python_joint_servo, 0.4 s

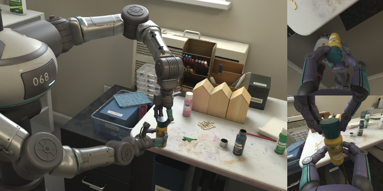R joints 48 -10 92 52 29 -11 -66, 347 226 107, 32 94 -12, 94 -33 -5, 24, tips 0 -19 95, 8 17 96, -8 17 95. L joints 104 53 61 100 -84 -71 -172, 350 234 148, 0 0 -100, 81 -59 0, 20, tips 0 16 95, 8 -14 96, -8 -17 96. Torso joints 320. Camera 592 -519 660, -33 81 -48, 91 41 7
right.servo_j([0.844, -0.172, 1.606, 0.908, 0.499, -0.190, -1.146])
right.gripper.move(0.024)
right.move_thumb(0.000, -0.019, 0.095)
right.move_index(0.008, 0.017, 0.096)
right.move_middle(-0.008, 0.017, 0.095)
left.servo_j([1.817, 0.921, 1.065, 1.744, -1.474, -1.245, -2.997])
left.gripper.move(0.020)
left.move_thumb(0.000, 0.016, 0.095)
left.move_index(0.008, -0.014, 0.096)
left.move_middle(-0.008, -0.017, 0.096)
torso.move(0.320)

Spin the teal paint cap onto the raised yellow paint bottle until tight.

right.servo_j([0.854, -0.170, 1.592, 0.908, 0.502, -0.198, -1.133])
right.move_thumb(0.000, -0.020, 0.095)
right.move_index(0.008, 0.018, 0.096)
right.move_middle(-0.008, 0.018, 0.095)
left.servo_j([1.815, 0.921, 1.065, 1.745, -1.475, -1.242, -3.005])
left.gripper.move(0.005)
left.move_thumb(0.000, -0.016, 0.073)
left.move_index(0.008, 0.011, 0.082)
left.move_middle(-0.008, 0.013, 0.079)
